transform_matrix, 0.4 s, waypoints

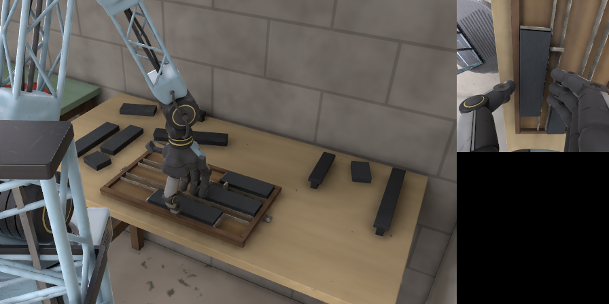R 356 -270 58, 4 -2 -100, 89 -46 5, 66, tips 0 -46 175, 30 43 178, 0 43 178, -30 43 178. Base. Camera -620 -352 836, 84 -3 -54, -2 -100 2
matrix: 0.459 0.887 0.045 0.356 0.888 -0.459 -0.018 -0.270 0.004 0.048 -0.999 0.058; gripper: 0.066; thumb: 0.000 -0.046 0.175; index: 0.030 0.043 0.178; middle: 0.000 0.043 0.178; ring: -0.030 0.043 0.178
base: 0.000 0.000 0.000

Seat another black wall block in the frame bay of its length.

matrix: 0.293 0.955 0.042 0.398 0.956 -0.293 -0.015 -0.229 -0.002 0.045 -0.999 0.093
